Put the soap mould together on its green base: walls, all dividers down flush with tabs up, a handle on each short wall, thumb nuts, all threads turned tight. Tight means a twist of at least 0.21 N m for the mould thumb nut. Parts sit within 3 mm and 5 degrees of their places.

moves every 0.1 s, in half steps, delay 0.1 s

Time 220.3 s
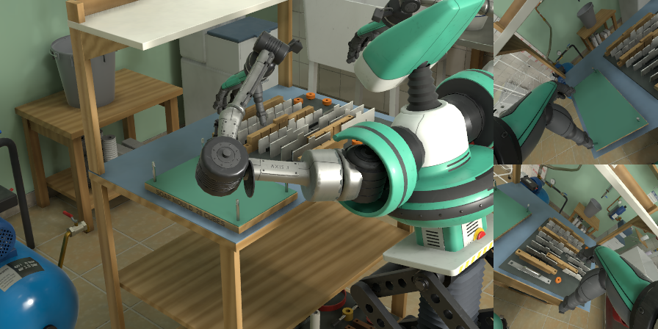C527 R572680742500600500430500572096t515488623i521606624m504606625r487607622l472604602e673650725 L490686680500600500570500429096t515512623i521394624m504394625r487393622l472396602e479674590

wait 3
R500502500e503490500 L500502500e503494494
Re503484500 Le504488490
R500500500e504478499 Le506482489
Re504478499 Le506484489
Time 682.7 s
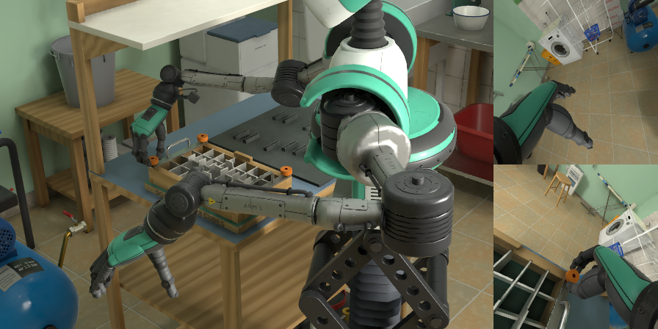C527 R428732710501600502435502424025t516526625i524566626m507565626r490540566l479539560e518675701 L446686509499600500598501478096t515512623i521394624m504394625r487393622l472396602e549634476

Rt499514496i499496498m500497498r500500497l501500497
Rt499514496i499494498
R499498499500508500500m500495499r500500497l501501497
R499498499503538500500m499495498r500500497
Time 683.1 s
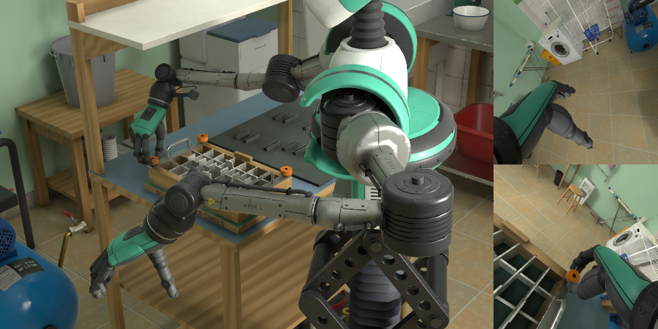C527 R428731710502600500442501419023t515528624i524566625m507566625r490540564l479539557e514672700 L446686509499600499598501478096t515512623i521394624m504394625r487393622l472396602e549634476

R499496499503572500500r500500497l500500498
R500496500501592501500r500500497l500500498
R500498500500602503500e576554500
R500498500500610503500t502513497r500501497l500501498
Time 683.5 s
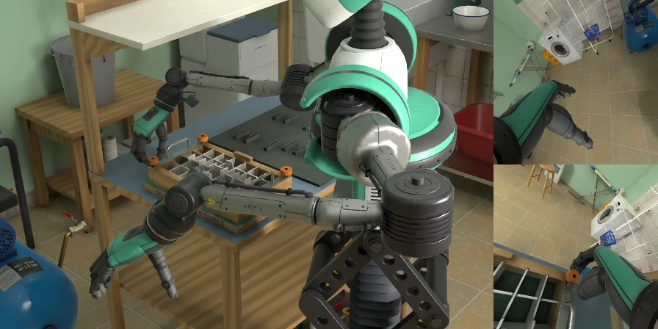C527 R428732710502600502413503450022t514528624i524565625m506565625r490540560l479539554e527681703 L446686509499600500598501478096t515512623i521394624m504394625r487393622l472396602e549634476

R500498500499612501500
R499498499500614500500
R499498501500618500500r500501498l500501498
R499498501501622499500
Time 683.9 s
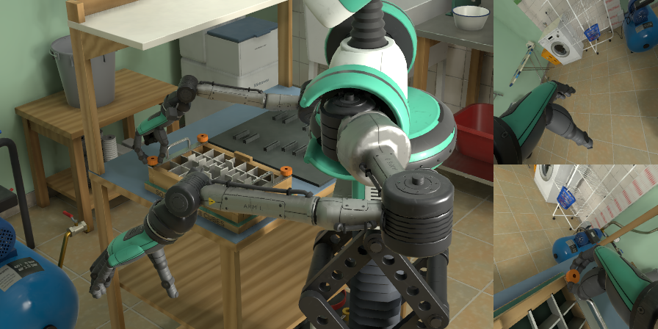C527 R428731709501600501403501526022t514528624i524565625m506565625r490541558l478540552e535690698 L446686509499600500598501478096t515512623i521394624m504394625r487393622l472396602e549634476

R499498501501624499500
R500498500501626499500t501510498i500496499m500497499r500501500
R499498499501626499500t501504500i500499500m500499500e402466437
R501496499503608497500t501500500i500501500m500501500r500500501l500500501
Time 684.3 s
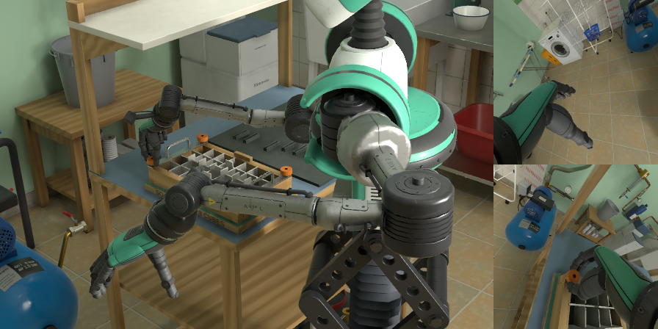C527 R428731709500600500448500585022t514527624i524565625m506565625r490542556l478541551e524693684 L446686509499600500598501478096t515512623i521394624m504394625r487393622l472396602e549634476

R500498500503526497500t501499500i500502500m500501500r500499500
R500498500501438496500t501499500i500502500m500502500
R504500501501388496500t501498500i500503500m500502500
R504500501500376497500m500502500
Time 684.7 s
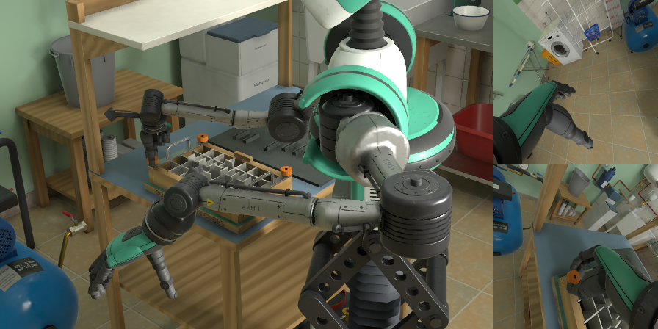C527 R427731709500600501479499598027t514525625i524567625m506567625r490541557l478541552e518690681 L445687509499600500598500478096t515512623i521394624m504394625r487393622l472396602e549634476

R503502500499374499500t500498499
R500502500500376500500r500499502l500500501e560482576
R500500500499380501500r500499506l500500503
R501500501497384500500t500501500l501498505
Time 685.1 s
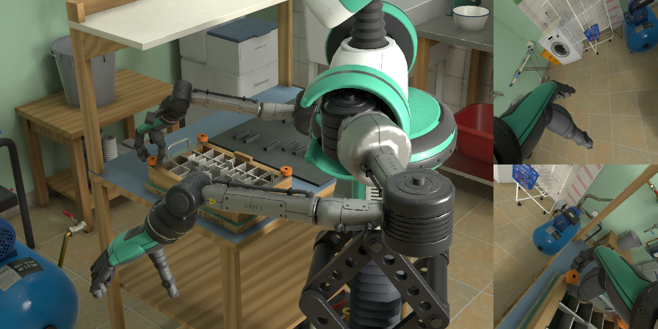C527 R428731709502600502412500547031t514523624i524569625m506569625r490541557l478541552e533692695 L446686509499600500598501478096t515512623i521394624m504394625r487393622l472396602e549634476

R500498503497386500500m501501500r500500503l501499503
R500498503497386500500t501500500m501500500r500500505l501499505
R499498501497392500500t500505500i500495500m500495500r500500504
R499498499497398500500m500495500
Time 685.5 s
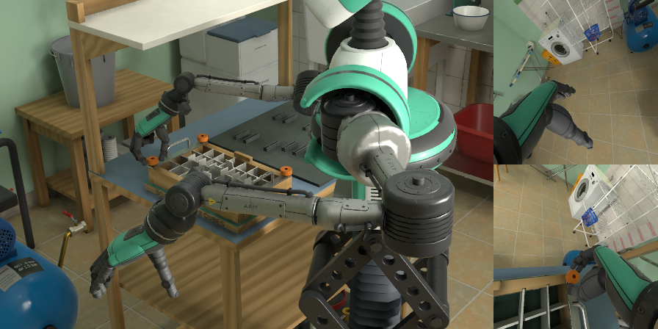C527 R428731710502600503405503468031t515524624i524569625m506569625r490540563l479540557e531683704 L446686509499600500598501478096t515512623i521394624m504394625r487393622l472396602e549634476

R499498499497414500500t500504500i500495500m500495500
R500498497499478501500t500502500i500499500m500499500
R501498499499548501500t500507498i499497499m500499499r500500499l500500499
R504500499499590499500t501512497i499496498m500497498r500500497l500500497e581562504
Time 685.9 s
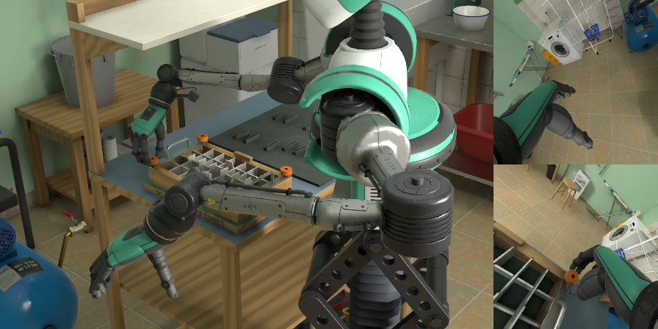C527 R428731710501600502433502426025t515525625i524565626m506564625r490540566l479539560e519675702 L446687509499600500598500478096t515512623i521394624m504394625r487393622l472396602e549634476

R501498499497608500500i499495498m500495498l501500497e568572474
R500498500499616501500t503511498i499494499m500494498r500500497e552568459
R500498500501620501500i499494499r500500497l501501498
R500498497501620501500r500500497l500500498
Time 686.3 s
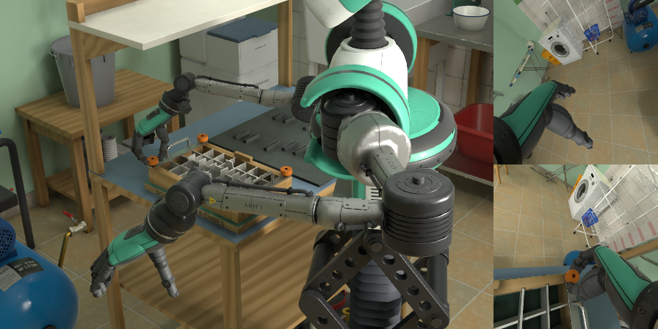C527 R428731710501600501401502488023t514527624i524565625m506565625r490540563l479540557e533689699 L446686509499600499598501478096t515512623i521394624m504394625r487393622l472396602e549634476

R499500499500622500500r500500497l500500498
R499500499500624500500t504511497r500500497l500500498
R499500499501626499500
R499500496501626499500t502507498i499496499m500497499e416476442
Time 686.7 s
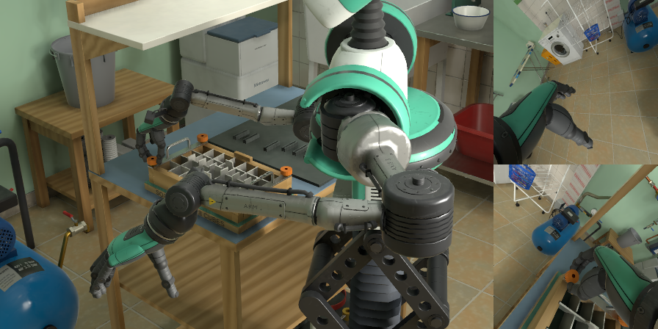C527 R428731710501600500426501567023t514527624i524565625m506564625r490540559l479540554e530695687 L446686509499600500598501478096t515512623i521394624m504394625r487393622l472396602e549634476

R497498497501626499500t500502500i500499500m500499500r500500501l500500501e404450458
R499498499503596497500t499499500i500501500m500501500
R499498499503508497500t500499500i500502500m500502500
R499500499501424499500t501499500i500503500m500502500
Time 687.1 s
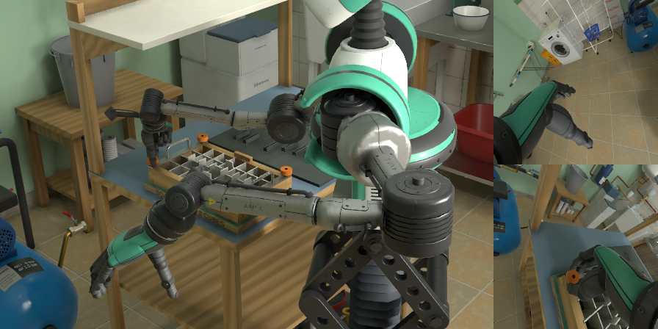C527 R428731710500600501498499600025t513525624i524565625m507565625r491540559l479540554e514689677 L446686509499600500598501478096t515512623i521394624m504394625r487393622l472396602e549634476

R503500500501384499500t501498500i500503500m500502500
R504498501500376500500t500498500m500502500
R501498501500374500500
R499500501500376500500t501500500i500501500m500501500r500500502l500500502
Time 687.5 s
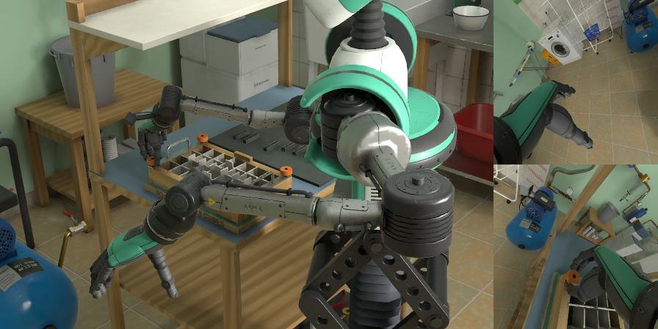C527 R428731709501600501437500577030t514523624i524569625m506568625r491540560l479540554e528694686 L446686509499600500598501478096t515512623i521394624m504394625r487393622l472396602e549634476

R497498500500378500500m500501500r500501503
R500500500497380500500t501501500m500501500r500501503
R500498503497384500500r499501503l500500502
R500498503497388500500t500503500i500498500m500498500r499500504l500499504
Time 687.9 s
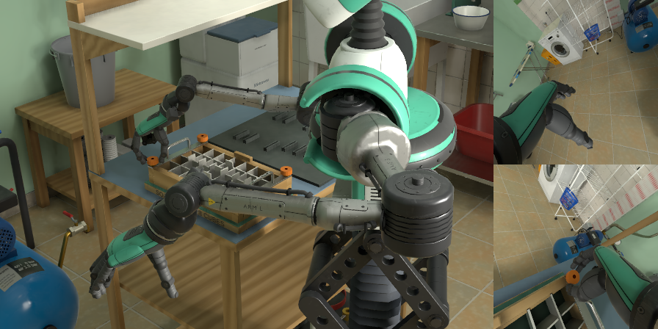C527 R428732709502600503400502501031t515523624i524569625m506569625r491541563l478540556e534689700 L446686509499600500598501478096t515512623i521394624m504394625r487393622l472396602e549634476

R499496501497394503500t500505500i500495500m500495500
R497496500496398501500t500505500i500495500
R499498499497416500500t500505500i500495500m500495500
R500496497497454500500t500503499i500497499m500499499r500500499l501500499
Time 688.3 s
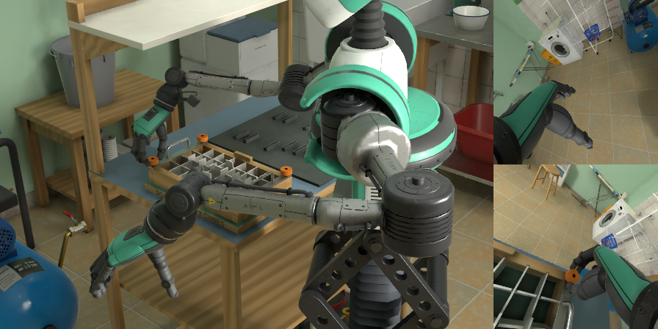C527 R428732710501600502421502439025t515526624i524567626m506566625r490541566l478539560e521678701 L446686509499600500598501478096t515512623i521394624m504394625r487393622l472396602e549634476

R501498499500484500500t500508498i499496499m500499499r500500498l501500498
Rt501513496i499495498m500497498r500500497l501500497
Rt500512497r500500497
R500498500500516500500t500514496i499493498m500495498r500500497l501500497
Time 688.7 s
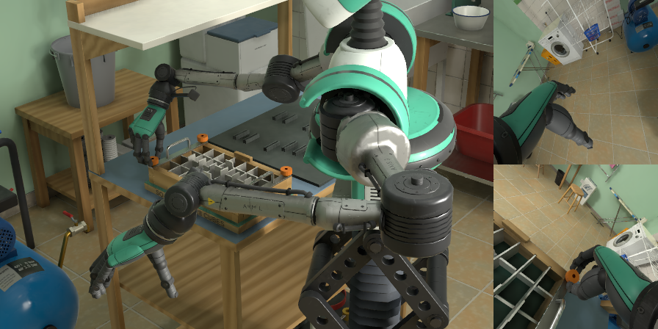C527 R428732710501600502443502418023t515527624i524566626m506565625r490540564l479539558e515673700 L446686509499600500598501478096t515512623i521394624m504394625r487393622l472396602e549634476

R500498500500550500500t501514496m500494498r500500497
R500498500500582500500t501515496r500500497l500500498
R501498499499600501500r500500497l500500498e583564504
R501498499499610501500e569564481
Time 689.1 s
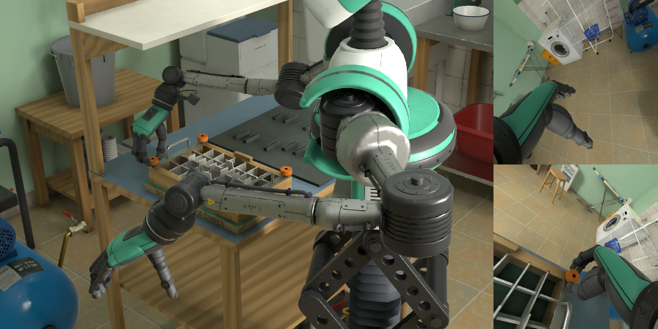C527 R428732710502600502420503440022t515528624i524565625m507565625r490540561l479539555e524680702 L446686509499600500598501478096t515512623i521394624m504394625r487393622l472396602e549634476

R500498500500616500500i499493498r500501497l500501498
R500498500500618500500
R500498500500620500500e496540442
R500498500500622500500t503514496r500501499l500501499
